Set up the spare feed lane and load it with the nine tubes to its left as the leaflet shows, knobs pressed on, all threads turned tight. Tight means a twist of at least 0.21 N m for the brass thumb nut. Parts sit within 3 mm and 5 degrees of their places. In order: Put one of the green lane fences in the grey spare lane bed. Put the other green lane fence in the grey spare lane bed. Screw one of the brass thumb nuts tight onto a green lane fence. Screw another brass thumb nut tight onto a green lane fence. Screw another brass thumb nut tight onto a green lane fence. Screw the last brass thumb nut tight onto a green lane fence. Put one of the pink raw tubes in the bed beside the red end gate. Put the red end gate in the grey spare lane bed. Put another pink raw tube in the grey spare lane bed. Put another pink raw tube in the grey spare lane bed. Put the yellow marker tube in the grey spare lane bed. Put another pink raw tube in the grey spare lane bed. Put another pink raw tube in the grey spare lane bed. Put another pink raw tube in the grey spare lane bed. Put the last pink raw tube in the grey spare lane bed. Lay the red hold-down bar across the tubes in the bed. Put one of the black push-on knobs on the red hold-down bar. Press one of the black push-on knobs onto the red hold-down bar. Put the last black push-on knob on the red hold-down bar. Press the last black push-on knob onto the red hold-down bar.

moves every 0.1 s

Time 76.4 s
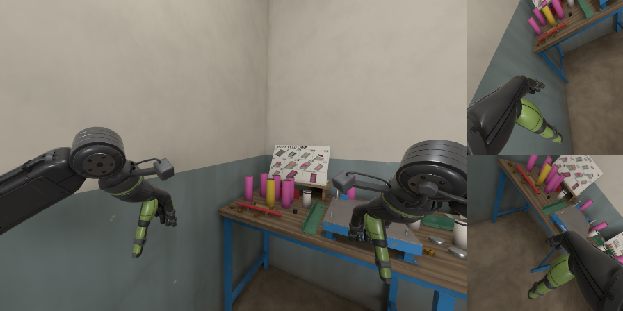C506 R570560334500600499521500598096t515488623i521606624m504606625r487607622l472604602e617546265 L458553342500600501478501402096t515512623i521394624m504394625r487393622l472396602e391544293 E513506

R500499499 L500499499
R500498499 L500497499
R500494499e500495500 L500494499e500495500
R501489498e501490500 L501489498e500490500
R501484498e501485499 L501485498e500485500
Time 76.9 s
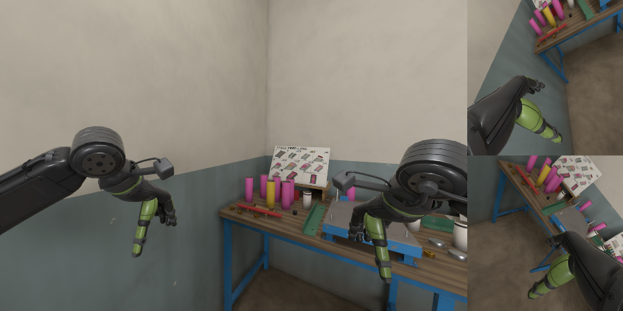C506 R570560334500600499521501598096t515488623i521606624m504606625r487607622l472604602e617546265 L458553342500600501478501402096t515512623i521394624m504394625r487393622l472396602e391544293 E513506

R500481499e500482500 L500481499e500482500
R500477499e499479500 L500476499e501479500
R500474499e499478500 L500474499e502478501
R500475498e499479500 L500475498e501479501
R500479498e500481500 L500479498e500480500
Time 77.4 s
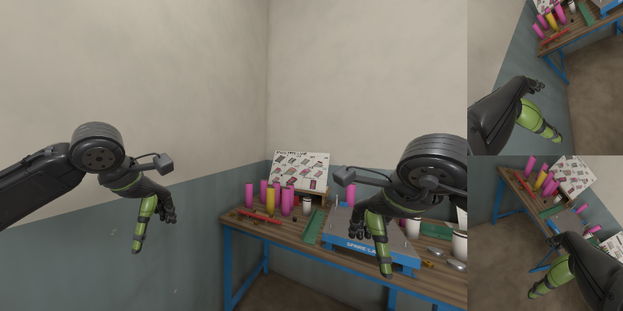C506 R570558334500600499521501598096t515488623i521606624m504606625r487607622l472604602e617545265 L458551342500600501478501403096t515512623i521394624m504394625r487393622l472396602e392544293 E513506

R500481499e500481500 L500481499e500481500
R500480499e500481500 L500480499e500481500
R500480499e500481500 L500479499e500481500
R500480499e500481500 L500480499e500481500
R501481499e500482500 L501481499e500481500
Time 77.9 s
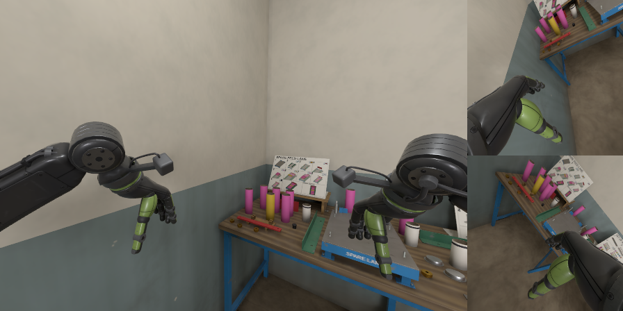C506 R570558334500600499521501598096t515488623i521606624m504606625r487607622l472604602e616544265 L458551342500600501478501403096t515512623i521394624m504394625r487393622l472396602e392544293 E513506

R501481499e500482500 L501481499e500481500
R500481498e500482500 L500480498e500482500
R500480498e500482500 L500480498e500482501
R500480499e500481500 L500481499e500481500
R500481499e500481500 L500481499e500481500
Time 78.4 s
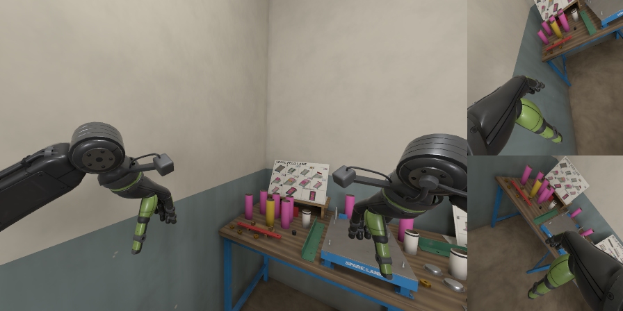C506 R570558334500600499521501598096t515488623i521606624m504606625r487607622l472604602e617545265 L458552342500600501478501402096t515512623i521394624m504394625r487393622l472396602e392544293 E513506

R500480499e500481500 L500479499e500481501
R501478498e500480500 L500478498e500480501
R501478498e500480500 L501478498e500479500
R500480498e500481500 L501479498e500480500
R500480499e500481500 L500480499e500481500
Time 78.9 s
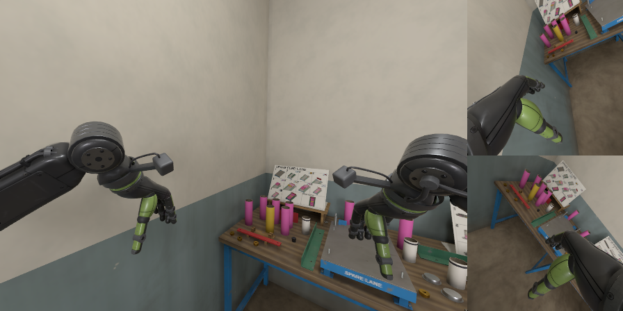C506 R570558333500600499521501598096t515488623i521606624m504606625r487607622l472604602e617546265 L458551341500600501478501403096t515512623i521394624m504394625r487393622l472396602e392544292 E513506

R500480499e500481500 L500480499e500481500
R500480499e500481500 L500480499e500481501
R500480499e500481500 L501480498e500480501
R501480498e500481500 L500480498e500480500
R501482498e501483500 L500482499e499482500
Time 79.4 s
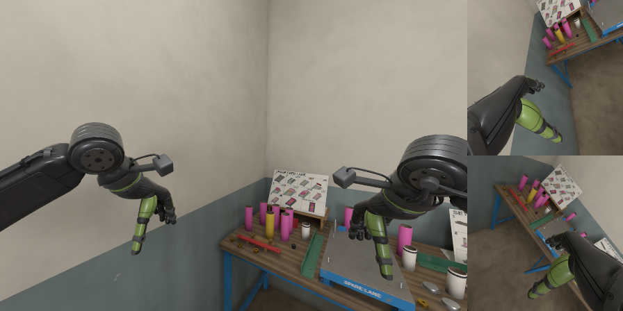C506 R570558333500600499521501598096t515488623i521606624m504606625r487607622l472604602e617545265 L458552341500600501478501402096t515512623i521394624m504394625r487393622l472396602e392544292 E513506

R500486498e502485500 L500486499e498484500
R500492499e501490500 L501492498e499490500
L501497498
hold
hold
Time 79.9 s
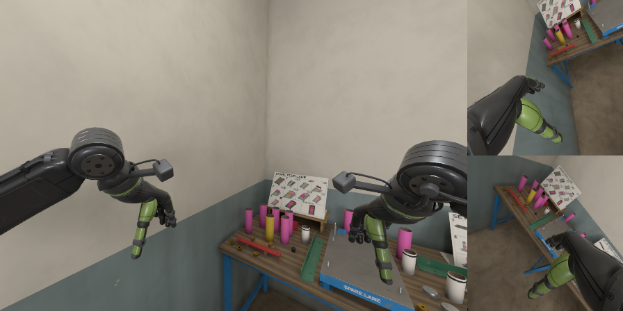C506 R570560333500600499521501598096t515488623i521606624m504606625r487607622l472604602e617546264 L458554341500600501478501402096t515512623i521394624m504394625r487393622l472396602e391545292 E513506

hold
hold
E499503
E496520
E490549
E483584
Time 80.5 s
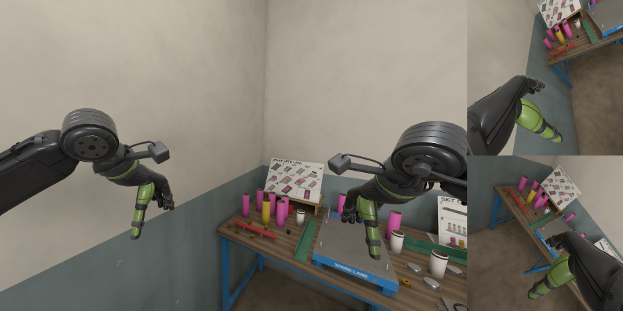C513 R567557335500600499519501598096t515488623i521606624m504606625r487607622l472604602e616543267 L455551340500600501480501402096t515512623i521394624m504394625r487393622l472396602e389542289 E511513

E478612
E475627
E475625
E478608
E484577
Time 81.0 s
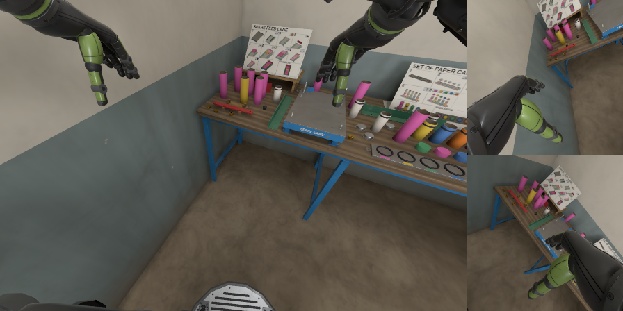C549 R553543346501600499506501600096t515488623i521606624m504606625r487607622l472604602e610529285 L441537337500600501493501400096t515512623i521394624m504394625r487393622l472396602e382528279 E504549

hold
hold
hold
hold
hold
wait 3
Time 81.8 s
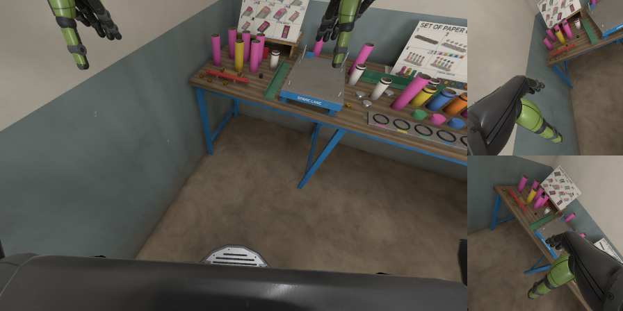C555 R551542349501600499504501600096t515488623i521606624m504606625r487607622l472604602e609527289 L439535337500600501495501400096t515512623i521394624m504394625r487393622l472396602e382526277 E503555

R499500498500500502500
R496502497499499504500
R493504496498499507500
R490505494496499510500
R487506492495498513500
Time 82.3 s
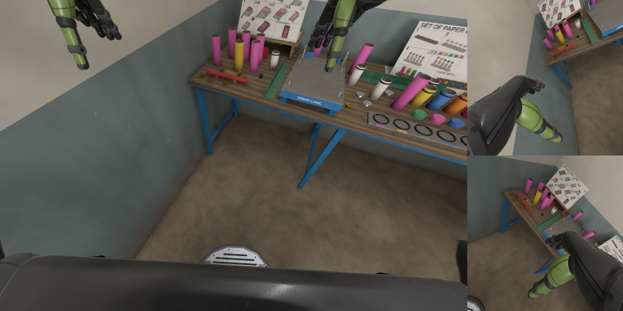C555 R546544347488599495502506600096t515488623i521606624m504606625r487607622l472604602e610530289 L439535337500600501495501400096t515512623i521394624m504394625r487393622l472396602e382526277 E503555

R484508490494498517500
R483507488493499520500
R482505486491499523500
R480502484489500525500e507523498
R480498482487501528500e507525497
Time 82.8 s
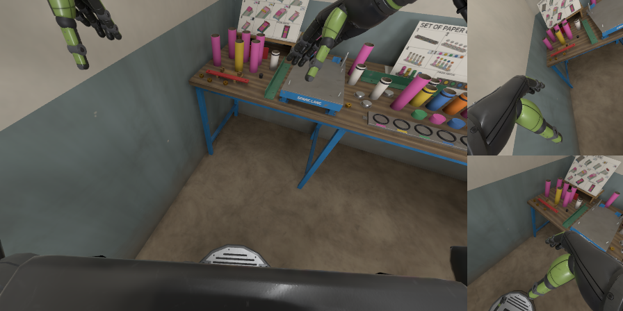C555 R536547340454587481496520598096t515488623i521606624m504606625r487607622l472604602e614539287 L439535337500600501495501400096t515512623i521394624m504394625r487393622l472396602e381526277 E503555

R481493480485501530500e509527494
R485487479483502532500e510527491
R489482479481503534500e510526487
R494477480478504535500e512527484
R500470481476505536500e511527483
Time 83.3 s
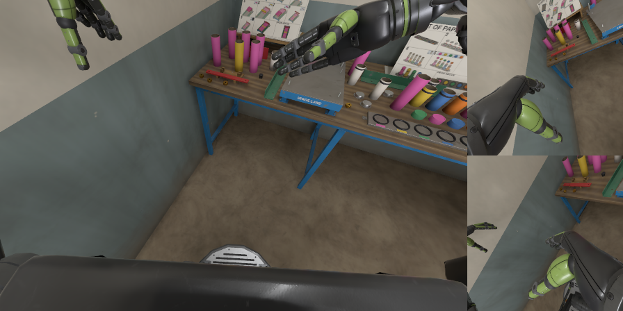C555 R526537329414534463481545587096t515488623i521606624m504606625r487607622l472604602e620554282 L439535337500600501495501400096t515512623i521394624m504394625r487393622l472396602e381526277 E503555

R507466484474505536500e511526481 L500499499
R514465487471504536500e510525480
R522462490469505537500e510523476
R529463495468505537500
R536465499467503537500
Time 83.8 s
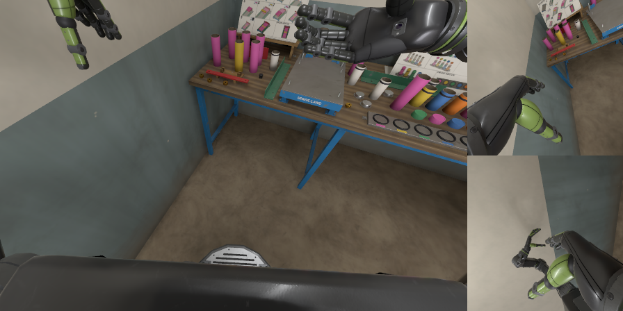C555 R537512324418446481445563555096t515488623i521606624m504606625r487607622l472604602e626566269 L439535337500600501495501400096t515512623i521394624m504394625r487393622l472396602e381526278 E503555

R541469503465502536500
R544474506464502536500e508513471
R545479509463501535500e508508471
R545486511463499534500
R543493513463498534500
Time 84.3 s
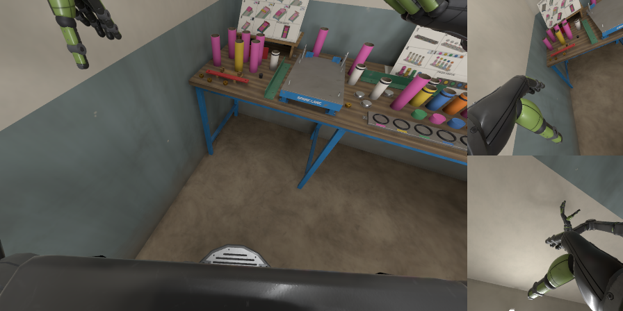C555 R561500331463412530413544521096t515488623i521606624m504606625r487607622l472604602e631569252 L439535338500600501495501400096t515512623i521394624m504394625r487393622l472396602e381526278 E503555

R539501514463498533500
R535508516463498533500
R529515516463498532500
R524522517462498531500
R520530517461499531500
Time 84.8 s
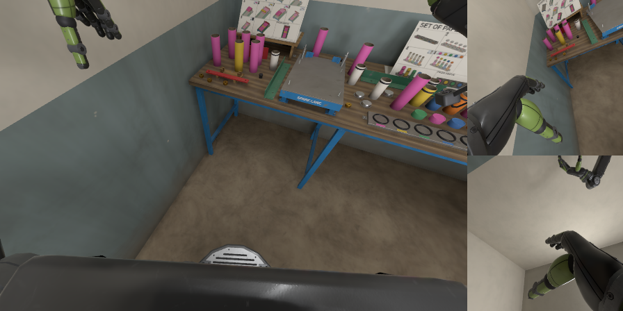C554 R583510344510454588401486504096t515488623i521606624m504606625r487607622l472604602e634565240 L439535338500600501495501400096t515512623i521394624m504394625r487393622l472396602e381526278 E503555

R515537515461501530500
R510543512460502529500e503477489
R505547507460503528500
R500550502460505527500
R496551497461507525500
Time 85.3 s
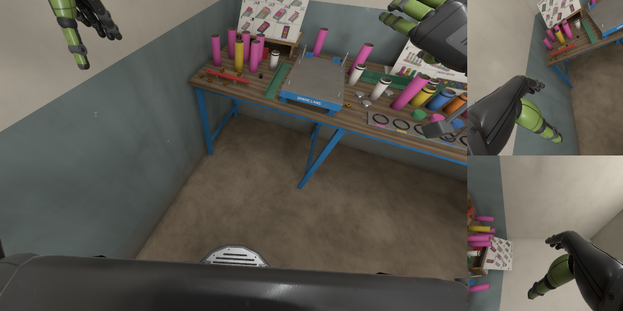C554 R587539349519536591421450536096t515488623i521606624m504606625r487607622l472604602e635554235 L439535338500600501495501400096t515512623i521394624m504394625r487393622l472396602e381526278 E503555

R493550491462508522500
R490548486464508520500e500477504
R488544482466508517500e499480507
R486541479468508514500e499483509
R486534477471509512500e499485509
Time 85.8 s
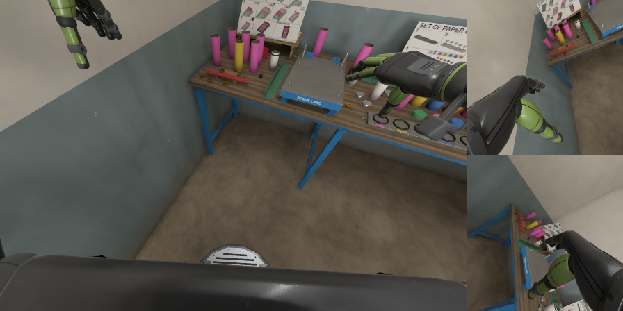C554 R581564340510585552444462573096t515488623i521606624m504606625r487607622l472604602e635543237 L439535338500600501495501400096t515512623i521394624m504394625r487393622l472396602e381526278 E503555

R487530476474508510500e498488509
R488524477477507507500e498488509
R490520478480507505500e498490509
R491516480483506504500e498492508
R492512483486504503500e498494508
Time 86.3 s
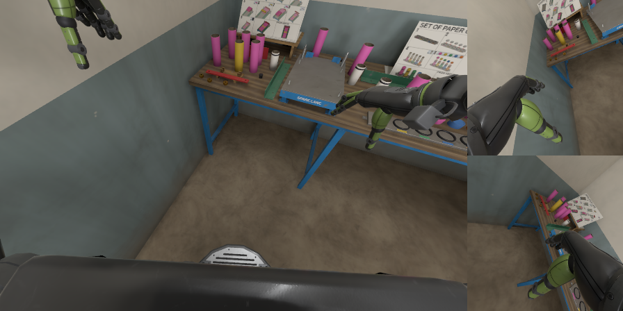C555 R575579325502600509460492591096t515488623i521606624m504606625r487607622l472604602e634538242 L439535338500600501495501400096t515512623i521394624m504394625r487393622l472396602e381526278 E503555

R494509487489503502500
R496505491493502501500
R498502494496501501500
hold
hold
hold
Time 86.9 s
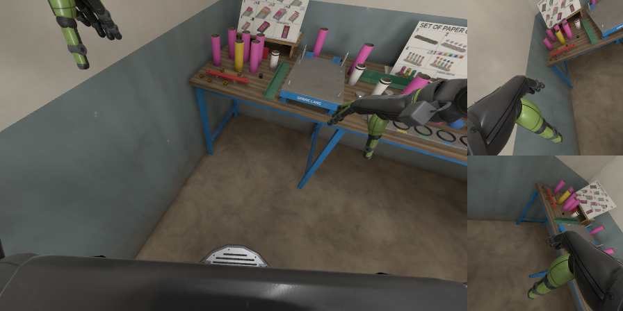C555 R573581322500600499462500593096t515488623i521606624m504606625r487607622l472604602e634536243 L439535338500600501495501400096t515512623i521394624m504394625r487393622l472396602e381526278 E503555

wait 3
R500498498
hold
hold
L500500499500501500500
L504506500502505501500
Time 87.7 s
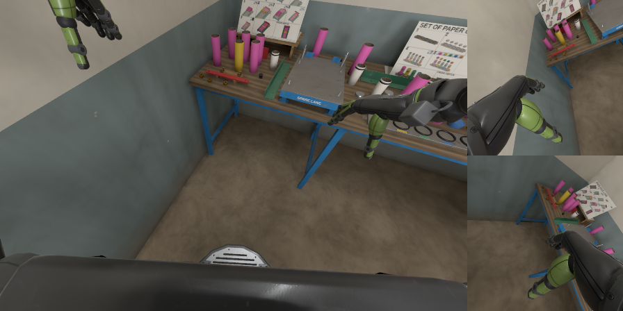C554 R573581322500600500462500593096t515488623i521606624m504606625r487607622l472604602e634537243 L439535338500600501494501400096t515512623i521394624m504394625r487393622l472396602e381526278 E503555

L508513501503509501500
L512520501504513502500
L514524502505517503500
L515526503505518503500
L516526503505518502500
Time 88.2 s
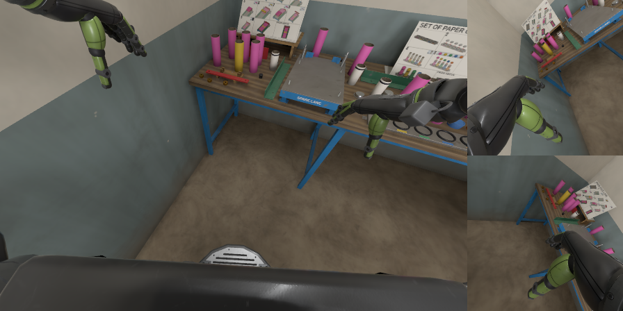C554 R573581322500600500462500593096t515488623i521606624m504606625r487607622l472604602e634537243 L446547340497600509469507405096t515512623i521394624m504394625r487393622l472396602e379532278 E503555

L516526502505518502500
L515526502505518503500
L515526502505518503500
L515526503505518502500
L515526503505518502500
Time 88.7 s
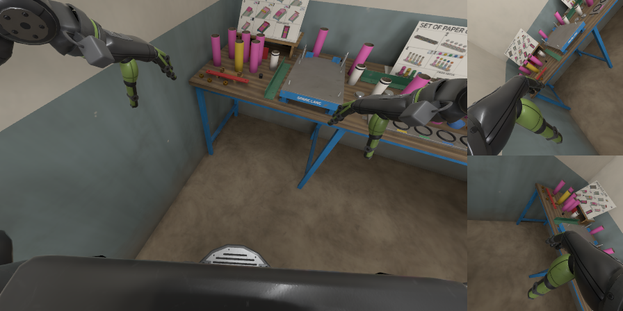C555 R573581322500600500462500593096t515488623i521606624m504606625r487607622l472604602e634537243 L455561342496598519438512423096t515512623i521394624m504394625r487393622l472396602e378539278 E503555

L515526502505518502500e500509502
L515526502505518502500e501508503
L515526503505518503500e501510505
L515526503505518503500e503509507
L515526503505518502500
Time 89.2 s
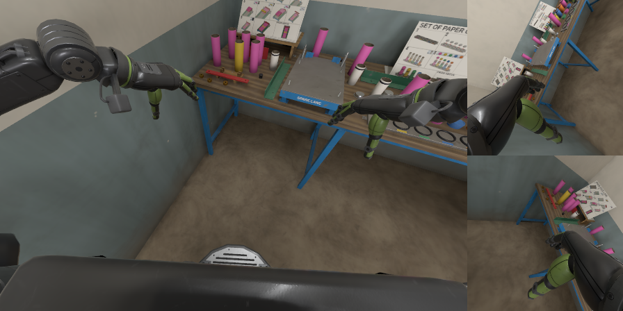C555 R573581322500600500462500593096t515488623i521606624m504606625r487607622l472604602e634537243 L462575345498596528417514447096t515512623i521394624m504394625r487393622l472396602e379544281 E503555

L515526503505518502500
L514526502505518503500
L514526503505518503500
L515526503505518502500
L515526503505518502500
